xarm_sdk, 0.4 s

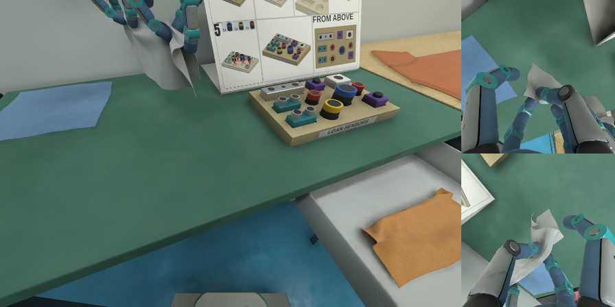R 438 75 927, 6 6 -100, -55 83 2, 0, tips 0 -2 120, 50 0 123, 0 10 121, -98 0 107. L 530 177 927, -4 -5 -100, 60 -80 2, 0, tips 0 5 120, 40 0 123, 0 -7 120, -35 0 123. Base. Head 0 46. Camera 158 0 981, 70 0 -72, 0 -100 0
right.set_servo_cartesian([437.6, 75.3, 926.9, 179.0, 4.6, -146.7])
right.set_gripper_position(0)
right.move_thumb(0.0, -2.2, 119.7)
right.move_index(49.5, 0.0, 123.1)
right.move_middle(0.0, 10.3, 121.4)
right.move_ring(-98.0, 0.0, 106.7)
left.set_servo_cartesian([530.0, 176.6, 926.6, 178.9, 3.6, 36.7])
left.set_gripper_position(0)
left.move_thumb(0.0, 5.1, 120.3)
left.move_index(39.7, 0.0, 122.9)
left.move_middle(0.0, -6.6, 120.2)
left.move_ring(-34.8, 0.0, 123.0)
base.move(0.0, 0.0, 0.0)
head.move(0.0, 45.9)

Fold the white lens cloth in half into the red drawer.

right.set_servo_cartesian([437.2, 60.5, 935.3, 179.5, 3.5, -135.8])
right.move_thumb(0.0, 4.6, 115.1)
right.move_index(49.4, 0.0, 123.2)
right.move_middle(0.0, -0.5, 115.3)
right.move_ring(-98.1, 0.0, 106.7)
left.set_servo_cartesian([509.1, 178.2, 936.2, 179.1, 2.9, 49.5])
left.move_thumb(0.0, -13.0, 107.2)
left.move_index(40.5, 0.0, 123.0)
left.move_middle(0.0, 20.3, 98.4)
left.move_ring(-35.5, 0.0, 123.3)
base.move(0.1, 0.0, 0.0)
head.move(-0.1, 45.9)
